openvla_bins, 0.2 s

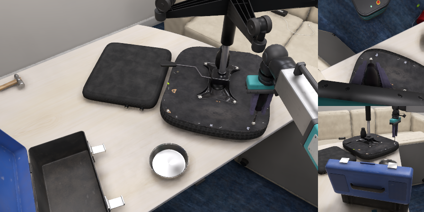R 372 17 1176, 4 65 76, -100 1 4, 32. Camera 1070, -3 -65 -76

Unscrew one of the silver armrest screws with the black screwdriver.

128 129 129 128 137 141 0
